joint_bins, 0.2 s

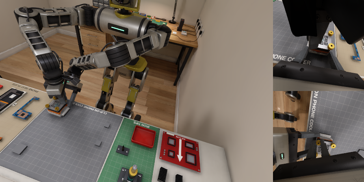R joints 94 25 -103 88 -86 79 -60, 477 -90 66, 0 0 -100, 85 53 0, 14. L joints 89 -18 -121 83 -136 83 -56, 469 -115 23, 79 9 -61, 11 -99 0, 66. Torso joints 381. Base. Camera 747 325 571, -69 -18 -70, -37 92 13

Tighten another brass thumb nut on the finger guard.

130 128 125 128 131 126 213 20 128 128 128 128 128 128 128 116 128 128 128 128
